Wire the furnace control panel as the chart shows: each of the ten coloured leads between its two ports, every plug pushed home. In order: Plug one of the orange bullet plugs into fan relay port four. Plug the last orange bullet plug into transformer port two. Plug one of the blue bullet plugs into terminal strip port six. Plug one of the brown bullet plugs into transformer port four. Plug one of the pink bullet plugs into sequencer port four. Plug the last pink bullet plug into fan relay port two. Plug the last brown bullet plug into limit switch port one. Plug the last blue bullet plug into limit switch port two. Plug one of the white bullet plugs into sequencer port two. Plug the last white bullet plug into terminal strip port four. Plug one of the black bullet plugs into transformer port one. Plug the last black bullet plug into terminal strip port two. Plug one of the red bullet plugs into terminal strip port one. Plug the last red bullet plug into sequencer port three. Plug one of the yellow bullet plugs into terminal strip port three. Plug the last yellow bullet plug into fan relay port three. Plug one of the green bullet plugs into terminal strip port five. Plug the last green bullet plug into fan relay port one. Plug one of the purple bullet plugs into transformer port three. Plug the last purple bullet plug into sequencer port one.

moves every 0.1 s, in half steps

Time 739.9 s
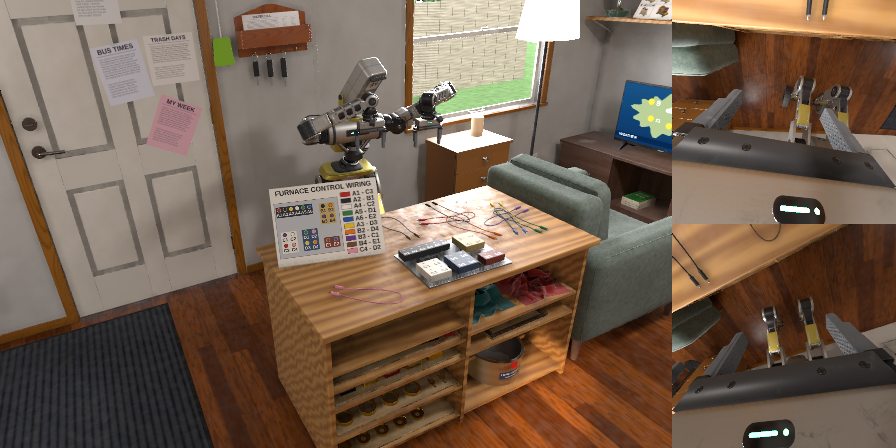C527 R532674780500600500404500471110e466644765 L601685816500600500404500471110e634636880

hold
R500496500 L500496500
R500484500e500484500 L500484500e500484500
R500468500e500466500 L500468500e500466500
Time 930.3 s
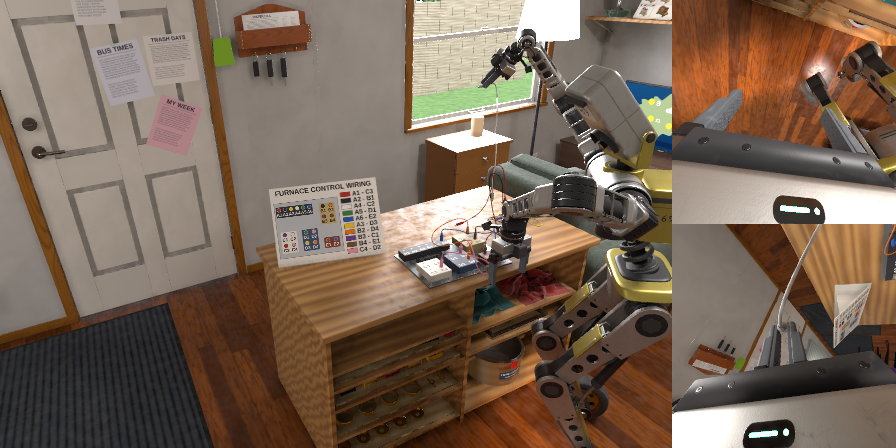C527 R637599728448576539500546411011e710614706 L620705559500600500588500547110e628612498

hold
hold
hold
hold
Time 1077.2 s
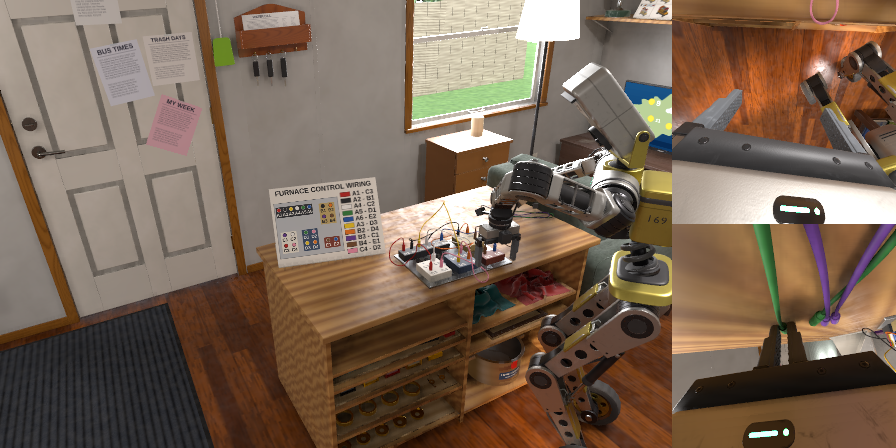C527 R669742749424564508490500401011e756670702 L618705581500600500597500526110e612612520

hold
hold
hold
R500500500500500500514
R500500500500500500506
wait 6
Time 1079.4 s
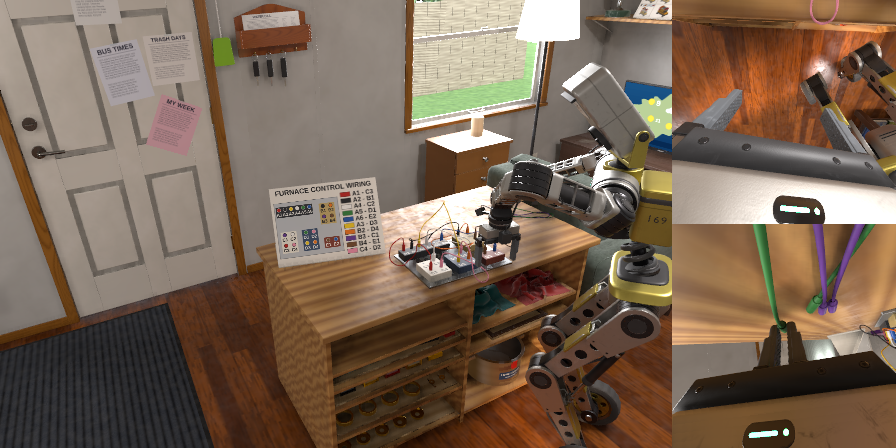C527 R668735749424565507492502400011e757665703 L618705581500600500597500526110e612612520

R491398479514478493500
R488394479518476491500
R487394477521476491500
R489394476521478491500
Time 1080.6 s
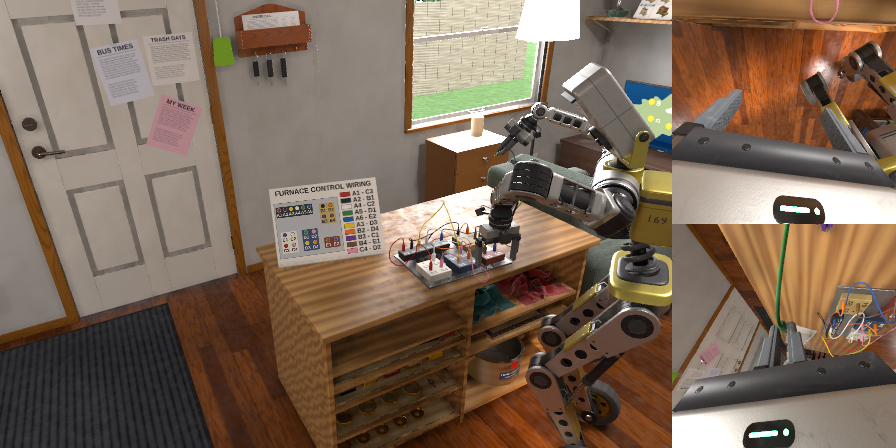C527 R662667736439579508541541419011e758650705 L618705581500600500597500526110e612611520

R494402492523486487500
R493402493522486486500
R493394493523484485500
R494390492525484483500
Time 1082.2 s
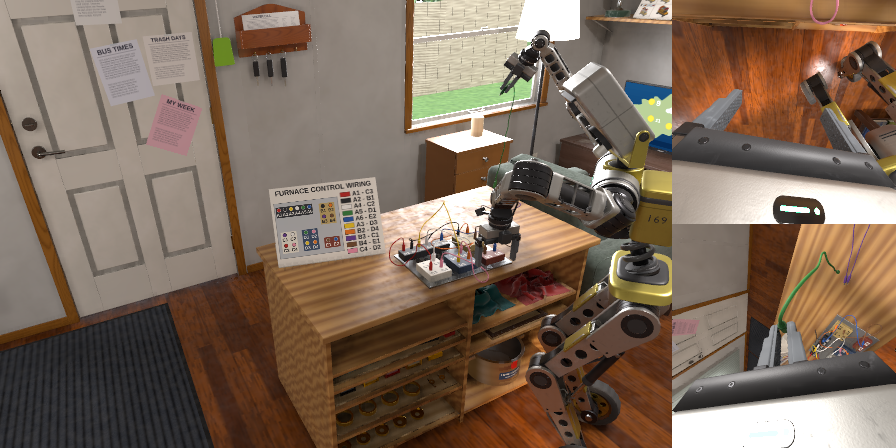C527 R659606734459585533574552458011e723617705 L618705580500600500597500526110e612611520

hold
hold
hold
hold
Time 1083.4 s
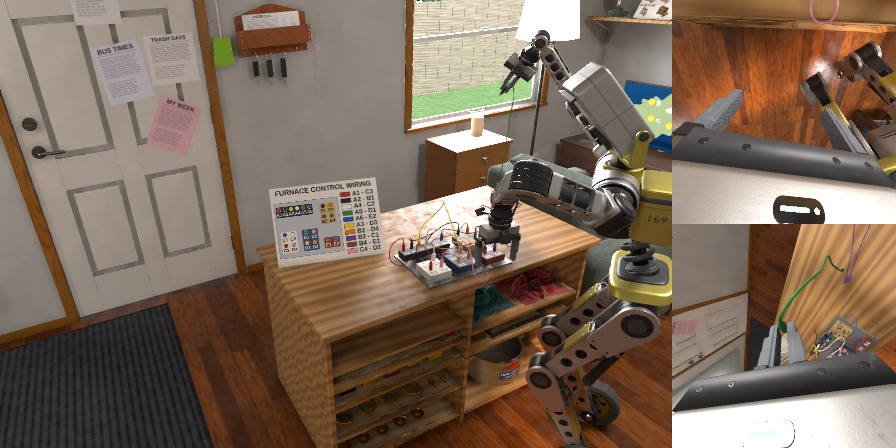C527 R659606734459585533574552457011e723618705 L618705581500600500597500526110e612611520

hold
hold
hold
hold
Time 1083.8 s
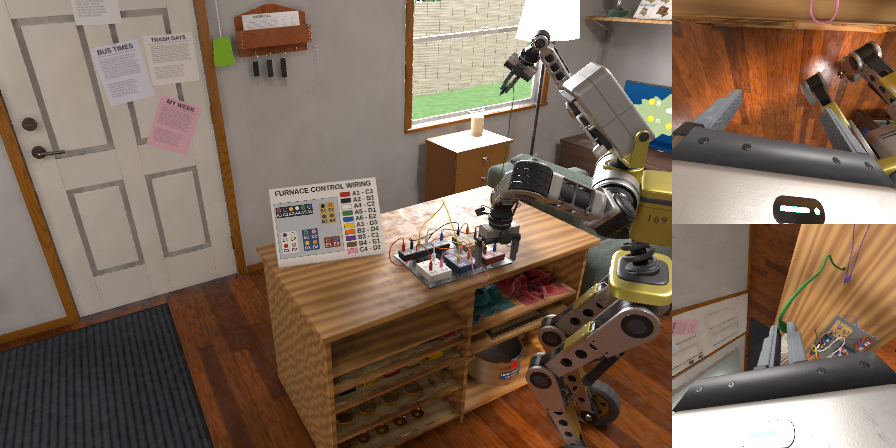C527 R659606734459585533574552457011e723618705 L618705581500600500597500526110e612611520

hold
hold
hold
hold
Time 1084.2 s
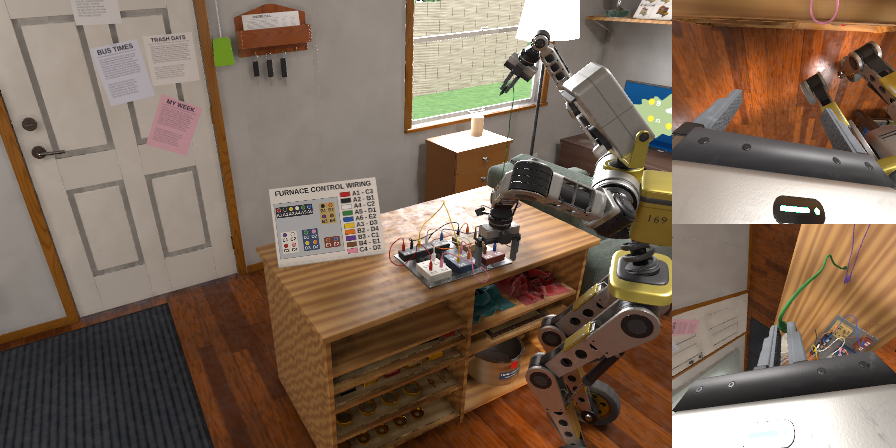C527 R659606734459585533574552457011e723618705 L618705581500600500597500526110e612611520

hold
hold
hold
hold
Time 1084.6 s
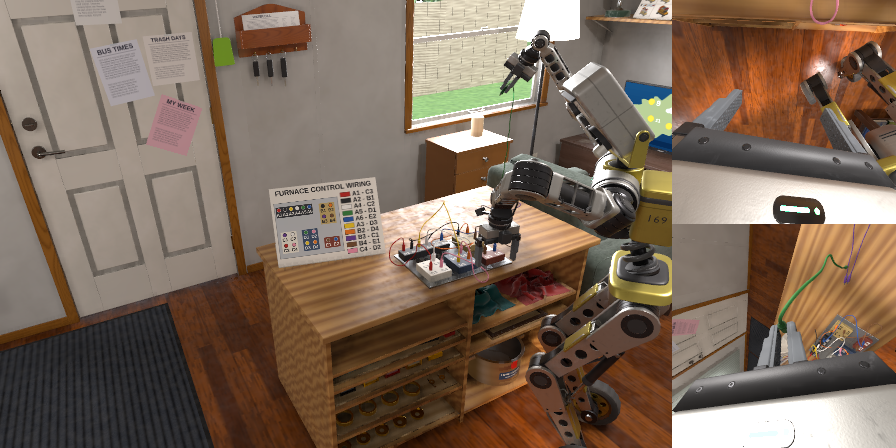C527 R659606734459585533574552457011e723618705 L618705581500600500597500526110e612611520

hold
hold
hold
hold
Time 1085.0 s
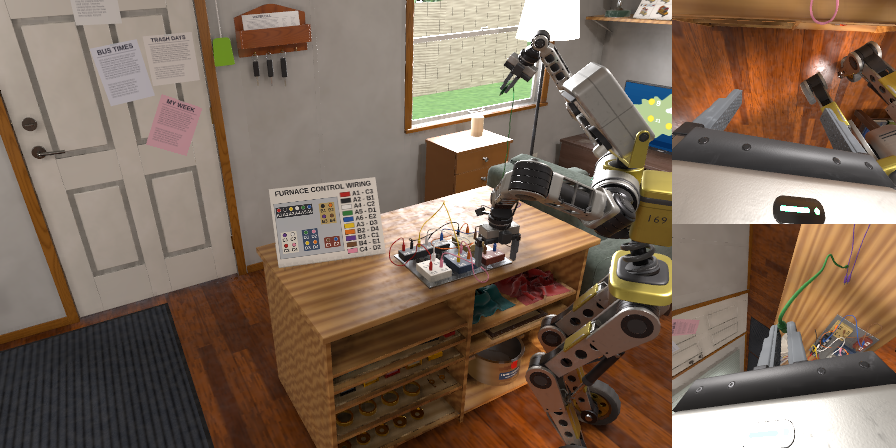C527 R659606734459585533574552457011e723618705 L618705581500600500597500526110e612611520

hold
hold
hold
hold
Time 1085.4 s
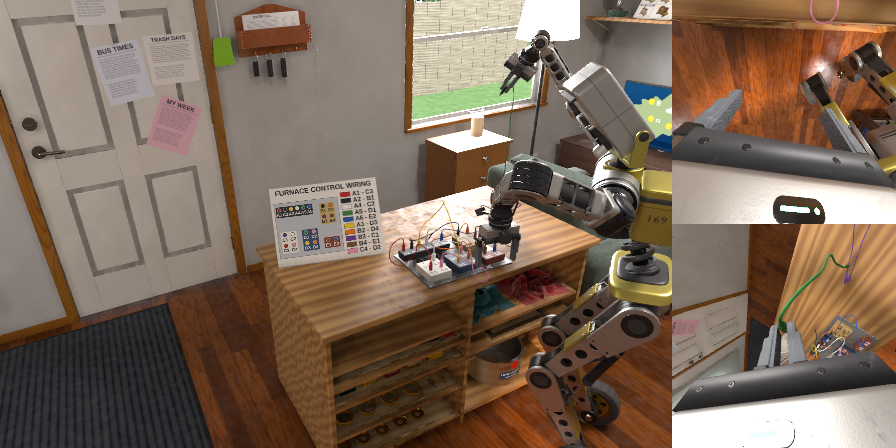C527 R659606734459585533574552457011e723618705 L618705581500600500597500526110e612611520

hold
hold
R497502499
R479516502502498499500e500500500
R458532506505494497500e496504501
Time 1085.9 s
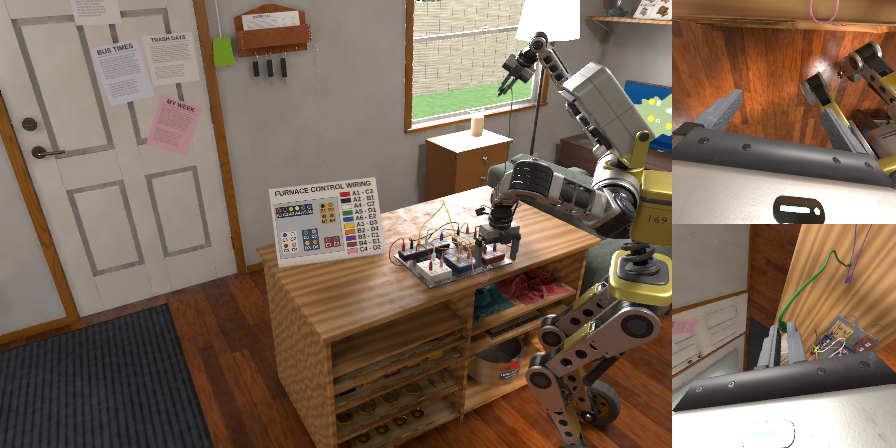C527 R656608734460585534575552459011e723618705 L618705580500600500597500526110e612611520

R442552507508488494500e489516505
R434570505512482492500
R440582504514480488500
R448588501514480488500
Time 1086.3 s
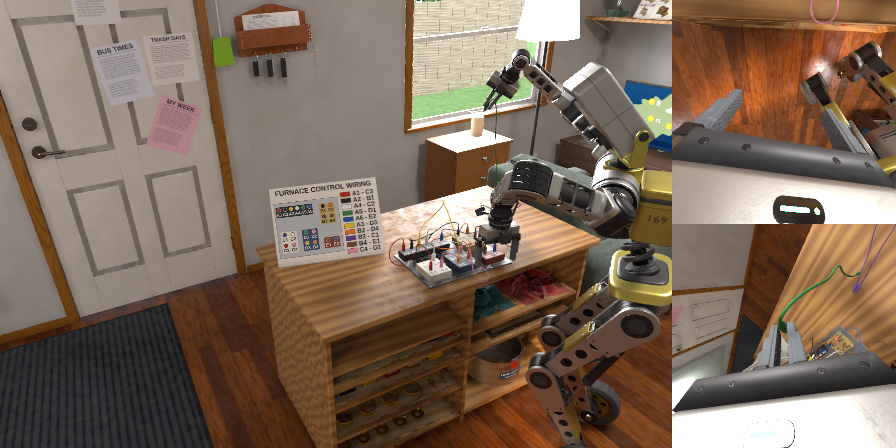C527 R643624735461585536583549474011e719623707 L618705581500600500597500526110e612611520

R458592494513480491500
R466594484513480491500
R466590474514480488500e507530507
R462584465514480488500
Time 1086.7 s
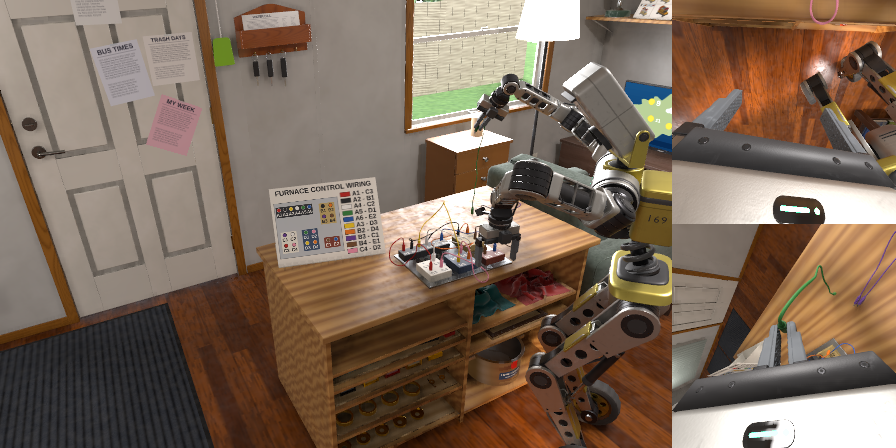C527 R635643731462584540589545491011e720631709 L618705581500600500597500526110e612611520

R454574452512480490500
R449566440512480490500
R447560434512480490500
R447556434513480491500
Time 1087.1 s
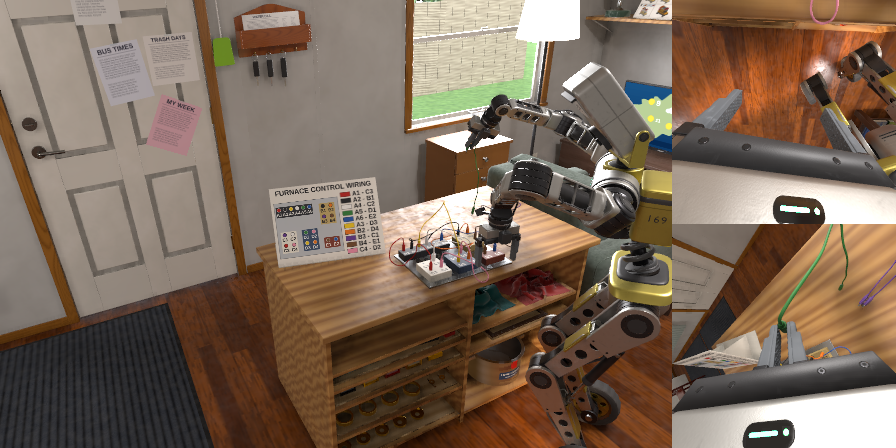C527 R624658718462583542592538509011e713635708 L618705581500600500597500526110e612611520

R447556434512480490500
R448554432512480490500
R446552430515480490500
R446552430515480490500
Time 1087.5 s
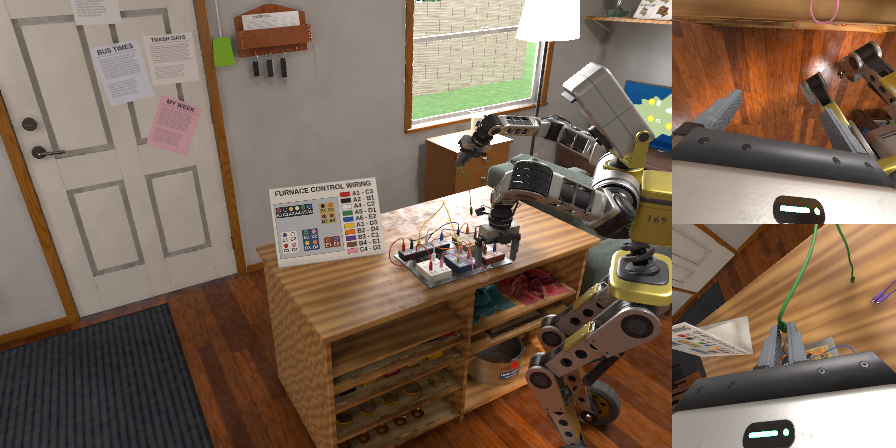C527 R613669703462581545592528527011e701638705 L618705581500600500597500526110e612611520

R446552430512480490500
R445552431512480490500
R445550431512480490500e433508460
R442548430513482491500e434504455
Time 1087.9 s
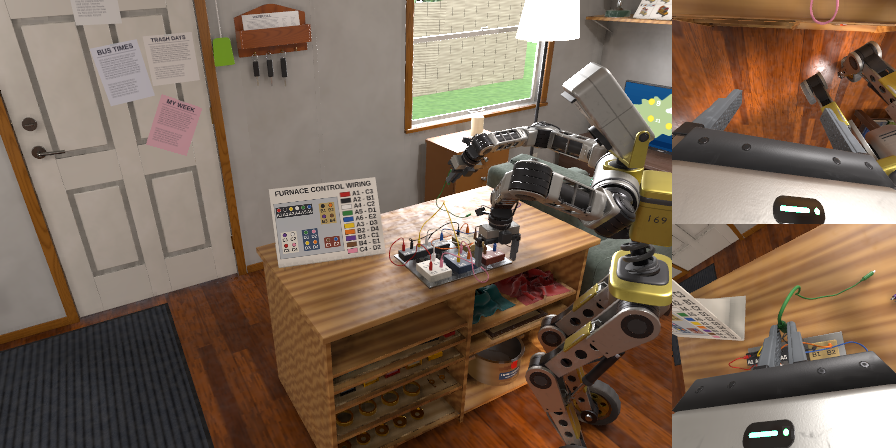C527 R601681688462580547589518542011e687641698 L618705581500600500597500526110e612611520

R441548433513482491500
R445554435512480490500
R455568443514478488500
R465580454515478490500
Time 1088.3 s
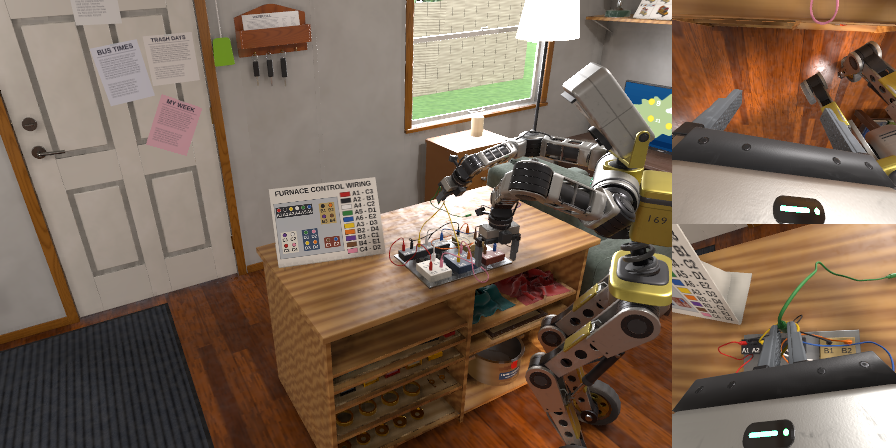C527 R590694675461578550583505556011e674645686 L618705581500600500597500526110e612611520

R476590468512484492500
R486598478507490496500e482544473
R491602487503494498500e491546479
R496598493e495548482
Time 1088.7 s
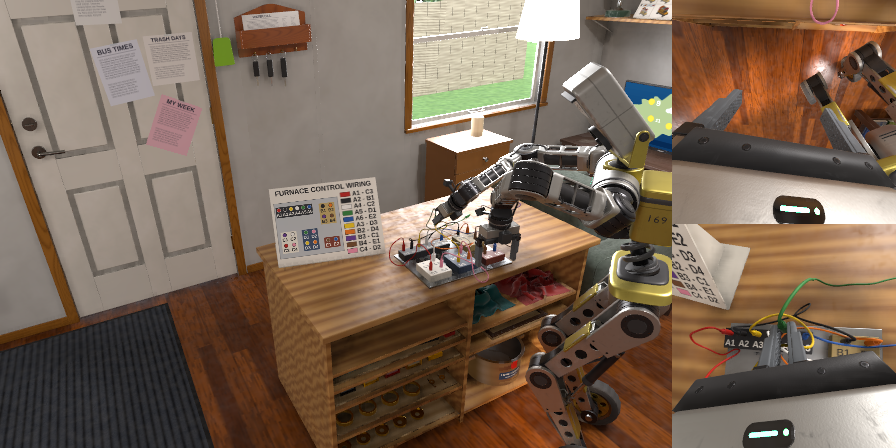C527 R587715670460576551578500562011e669655680 L618705580500600500597500526110e612611520

R498580497500498500500e497540485
R499556498
R499534498
R502522499
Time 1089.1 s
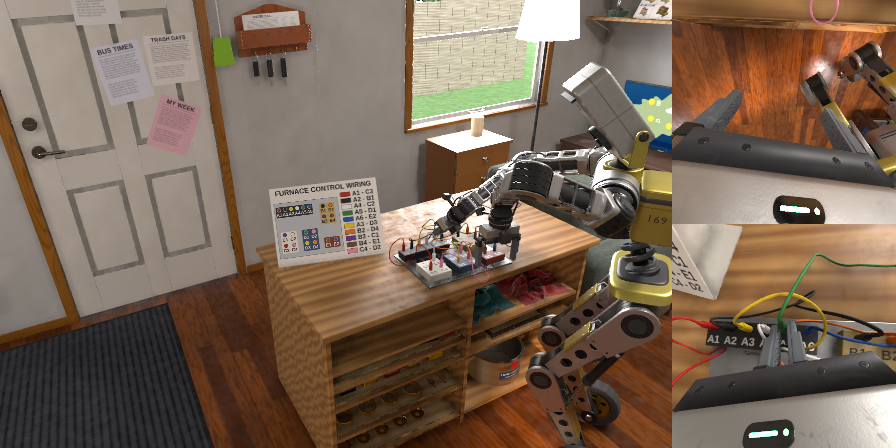C527 R587726670460576551578500562011e668662677 L618705581500600500597500526110e612611520

R501510502
R501504502
hold
R500502500
hold
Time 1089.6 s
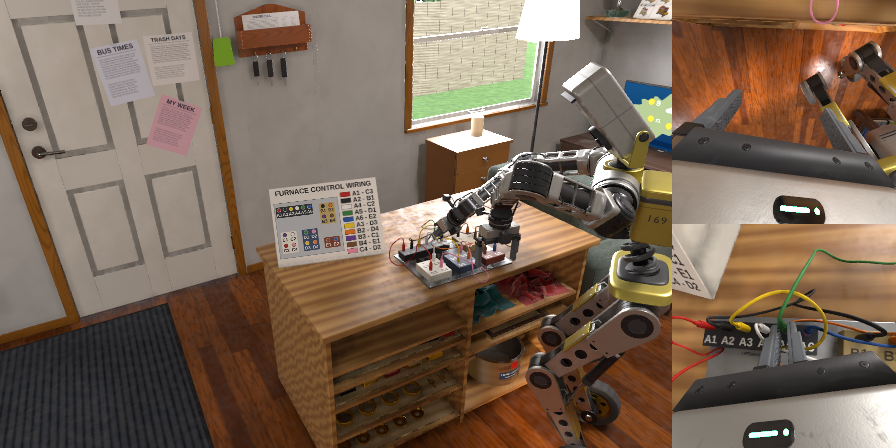C527 R587727670460576550578500562011e669663677 L618705581500600500597500526110e612611520

hold
hold
R500506500
R499512498
R499514498
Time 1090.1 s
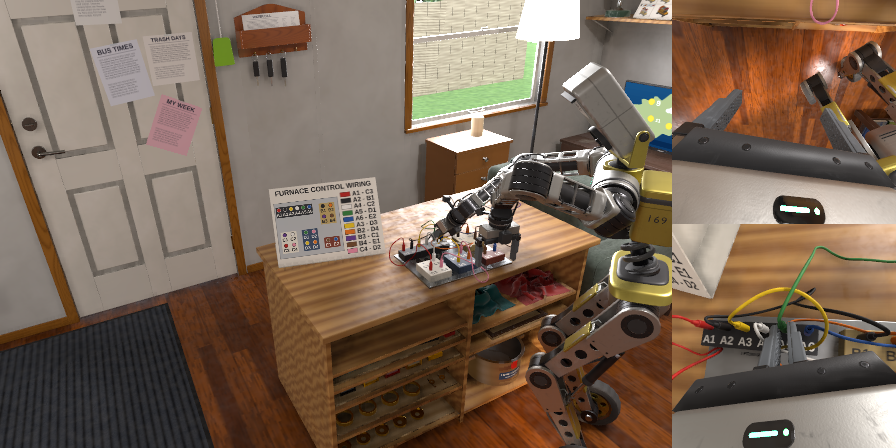C527 R587729670460576550578500562011e669663676 L618705581500600500597500526110e612611520

R500514500
R500518500
R500524500
R500530500
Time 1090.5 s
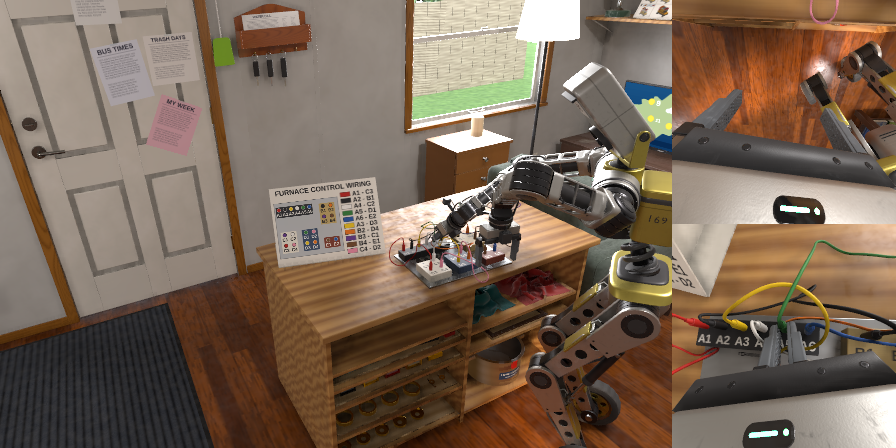C527 R587731670460576551578500562011e668665675 L618705580500600500597500526110e612611520

R500534500
R500528500
hold
R500520500
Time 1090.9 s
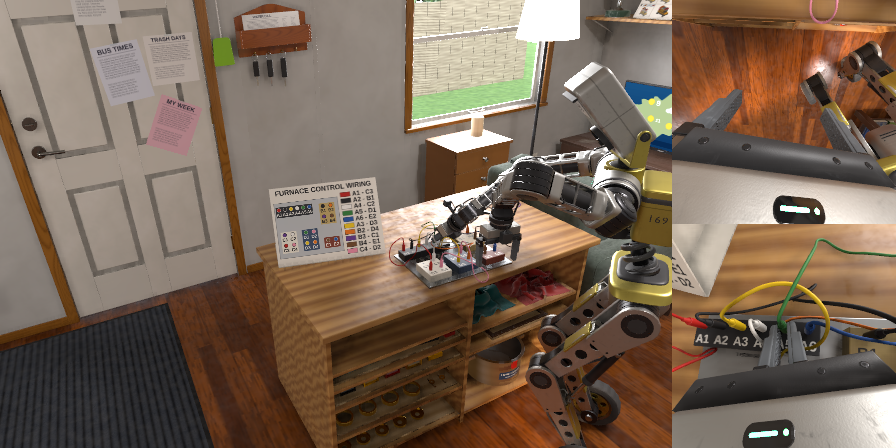C527 R587732670459574552578500562011e668666674 L618705580499600500597501526110e612611520

R500512500
hold
hold
R500502500500500500500
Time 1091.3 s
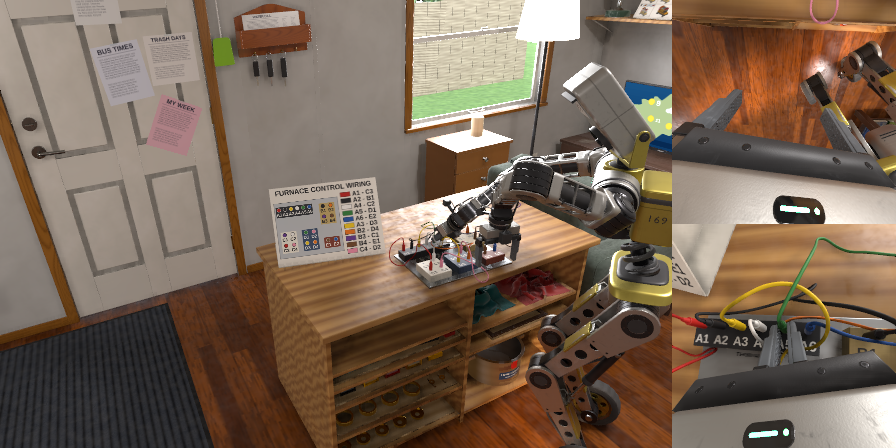C527 R587732670459575552578500562011e668666675 L618705580500600500597500526110e612611520

hold
hold
hold
R498502501500500500514
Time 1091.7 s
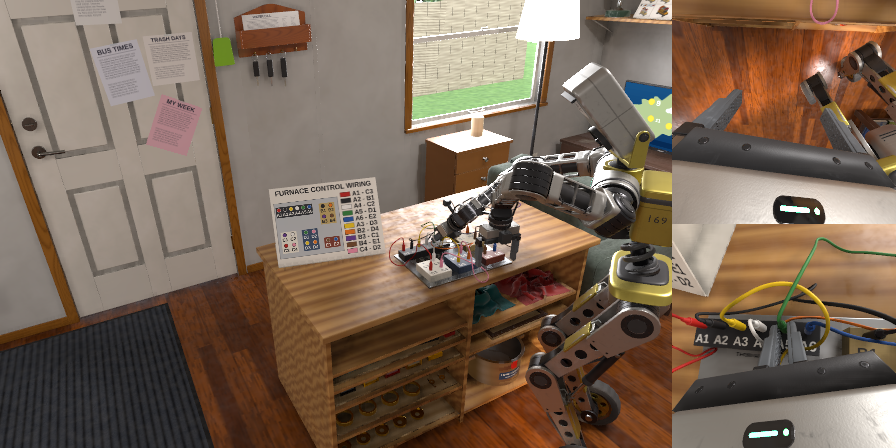C527 R587732670459575552578500562011e669666675 L618705580500600500597500526110e612611520

R500502500500500500509
hold
hold
R500496500
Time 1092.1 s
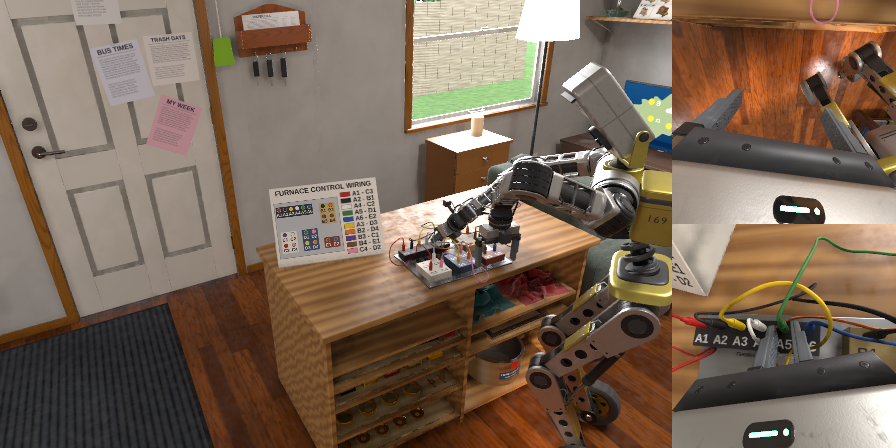C527 R587732670459575552578500562020e669666675 L618705581500600500597500526110e612611520

R506472491496500498500
R514440481
R520414475
R521400474e500448519
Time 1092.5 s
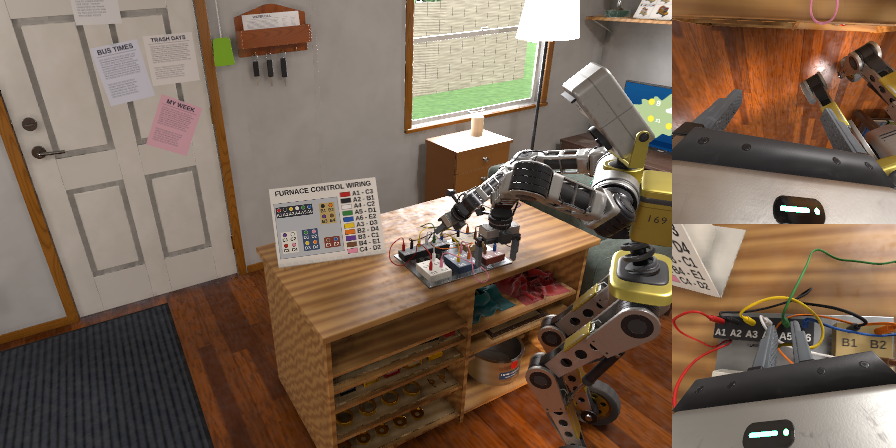C527 R590718666460576550578500562020e669661678 L618705581500600500597500526110e612611520

R521394474e502438518
R522394476502500499500
R521404481504496492500
R519416490512490485500
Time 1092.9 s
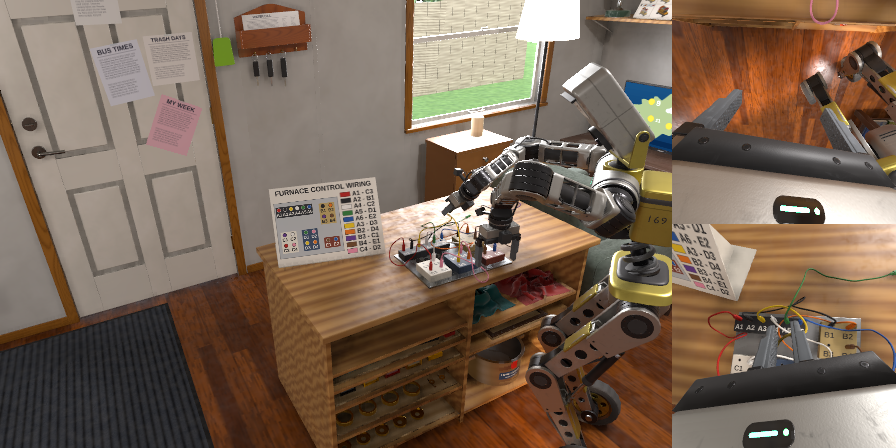C527 R595696661461576551577496564020e670649681 L618705581500600500597500526110e612611520

R519432507517486479500
R520448523520482475500
R523466542520482472500e513462513
R526480554519482471500
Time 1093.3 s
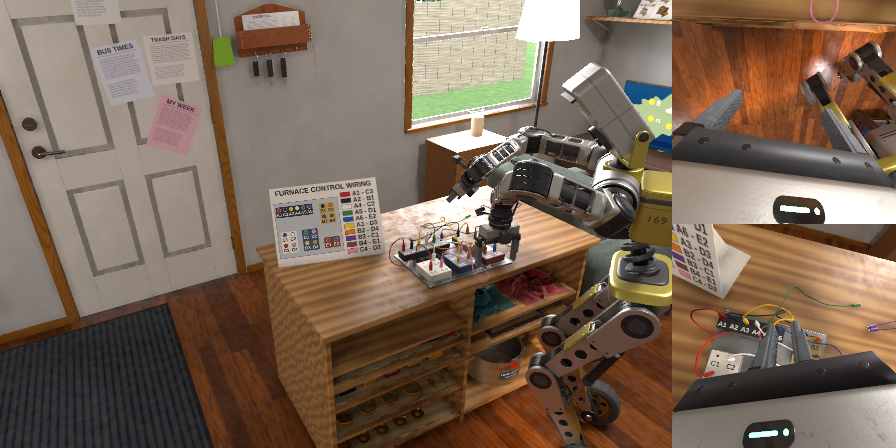C527 R600686668468575558565473571020e671640683 L618705581500600500597500526110e612611520

R529490558517482472500
R531496558516480470500
R530498559516480470500
R530500559513482470500
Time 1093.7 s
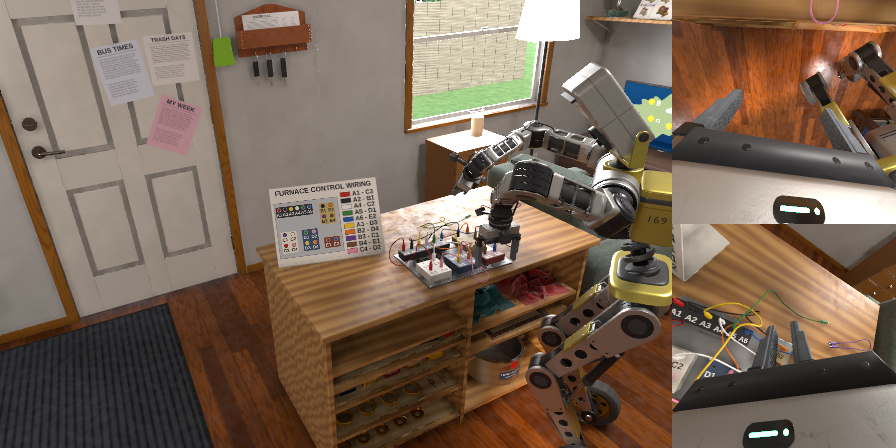C527 R605685679474574562548454575020e676637688 L618705581500600500597500526110e612611520

R530500559513482470500e526482521
R530500559513482470500
R531500558512482468500
R531500558511482466500
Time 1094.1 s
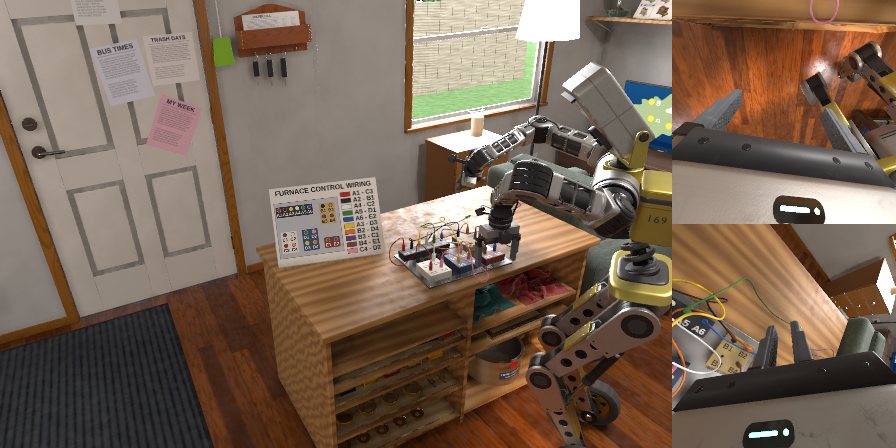C527 R612685693484573567521436574020e682634693 L618705581500600500597500526110e612611520

R530500559510482467500
R531500561510482467500
R531500561510484467500
R530500559510484467500
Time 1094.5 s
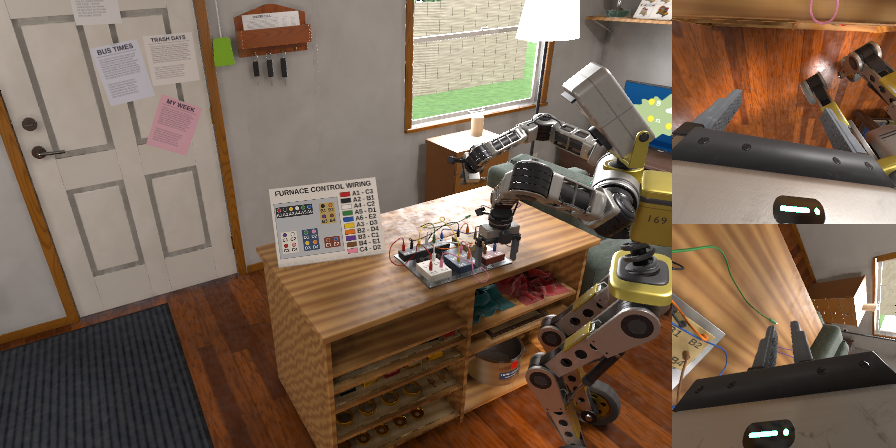C527 R618685705491571570498430571020e687633696 L618705581500600500597500526110e612611520

R530500559507482467500e522488512
R531500561504482466500e521486510
R531498558504484466500
R531500558506484465500
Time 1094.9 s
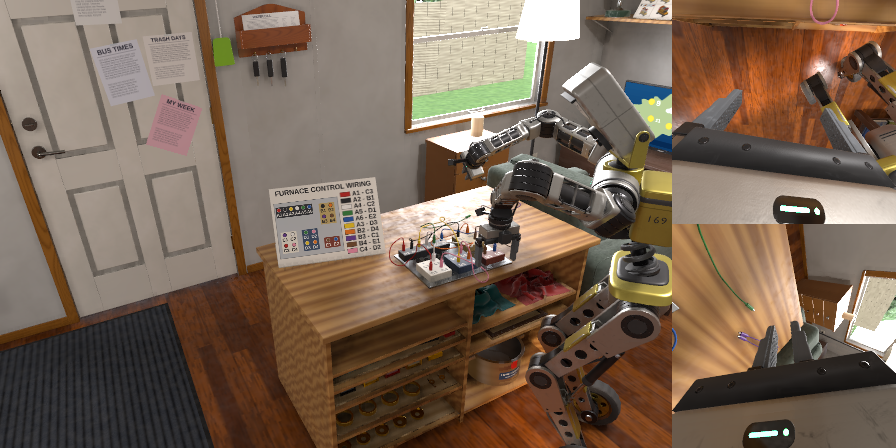C527 R626685719501569573468431565020e692631699 L618705581500600500597500526110e612611520

R530506559504484466500
R530514559503484465500
R527528552501484466500
R523542545501484466500
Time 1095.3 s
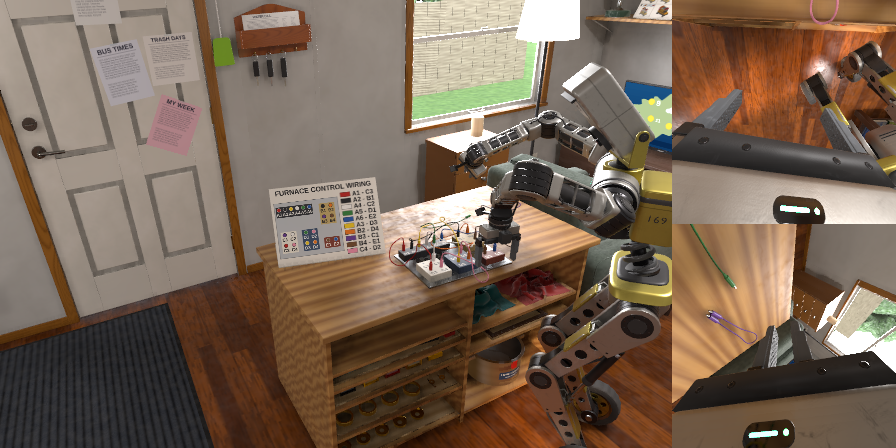C527 R631690732510566575444442559020e694632701 L618705581500600500597500526110e612611520

R519554536500484464500
R514562524498484465500
R508564516498484465500e471528488
R505566511496486464538e467530483
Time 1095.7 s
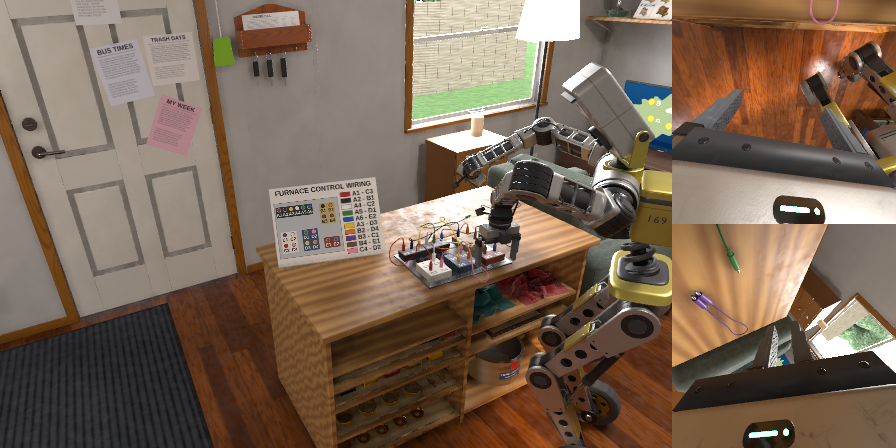C527 R634703737518562576424460551020e691638700 L618705581500600500597500526110e612611520

R504568509496486464500e471548485
R504570507496486464500e474556486
R504570507494486466500
R502568506492486467500
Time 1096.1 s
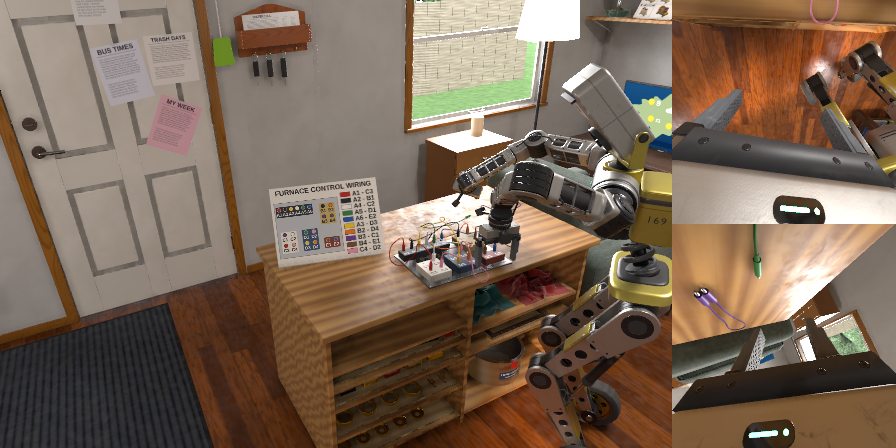C527 R635718739527560576411484544058e684649696 L618705581500600500597500526110e612612520

R503564505495488470500
R502558503495490474500e480554473
R501544502497494485500e490546481
R500530500
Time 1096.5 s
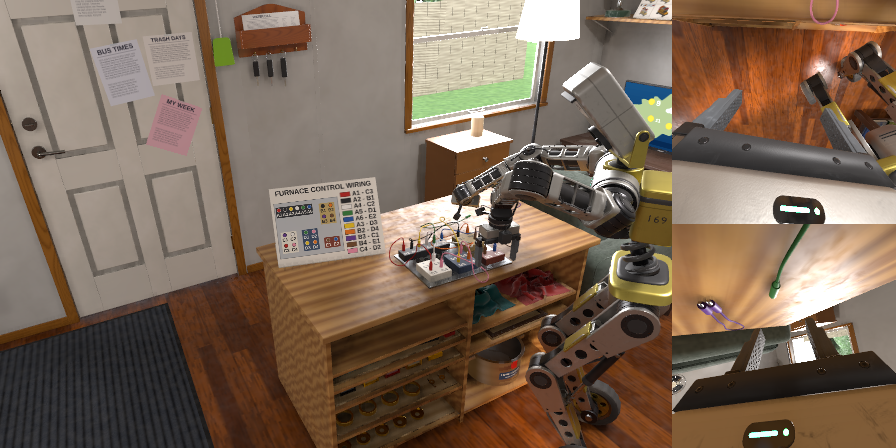C527 R635729739532557576408500539058e679660690 L618705581500600500597500526110e612611520

R500516500
R500504500500500500500
R500502500
hold
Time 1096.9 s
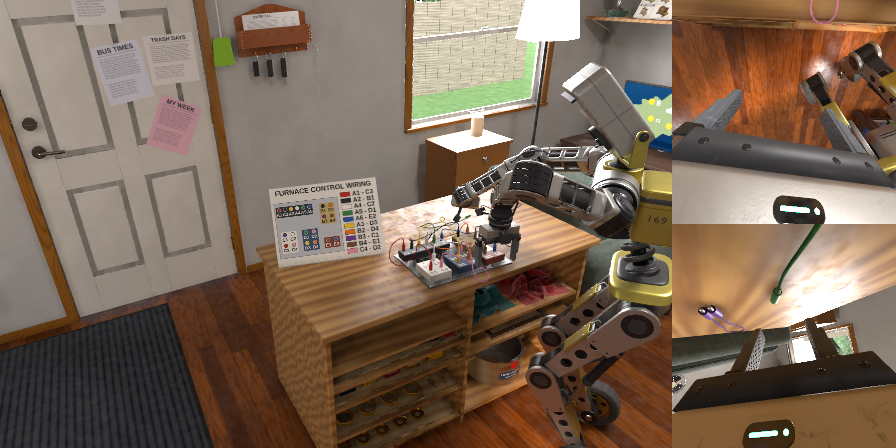C527 R635731739532557576408500539058e679662689 L618705581500600500597500526110e612611520

hold
hold
R503518501500496500479
R504536502500494500500
R507542503500492500500
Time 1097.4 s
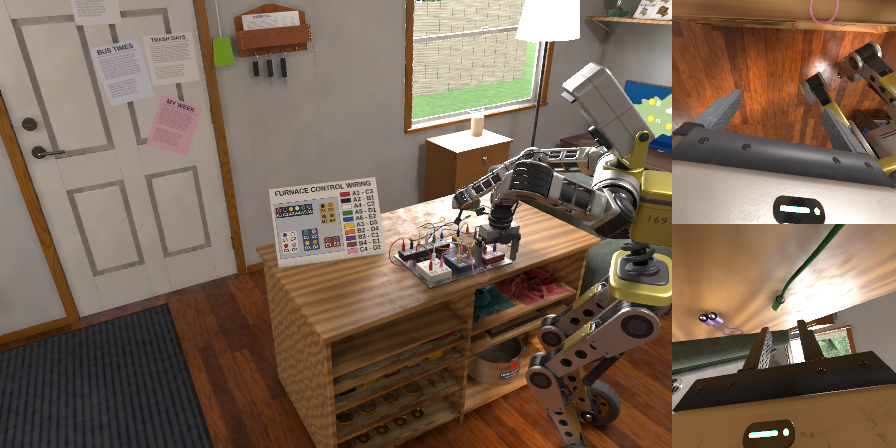C527 R636735739530557576407500537037e679664689 L618705581500600500597500526110e612611520

R504538502
R503530501500496500500
R500522500
R500512500
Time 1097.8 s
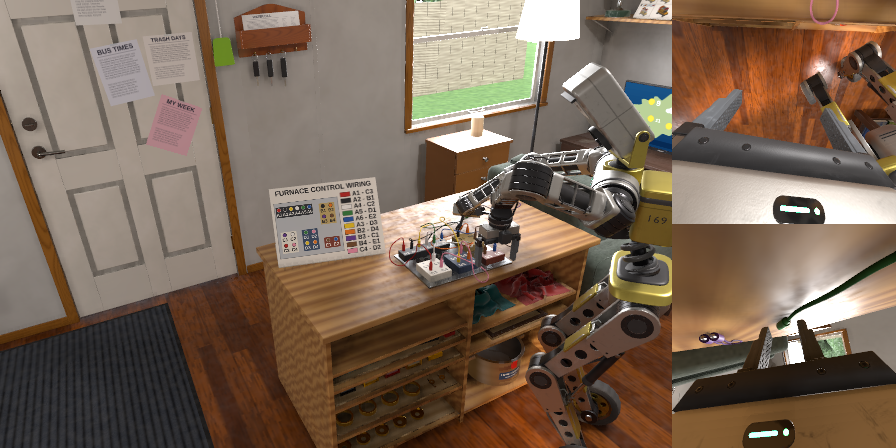C527 R636741740528557577406500534037e679668687 L618705581500600500597500526110e612611520

R500506500
hold
hold
R500500500500500500463
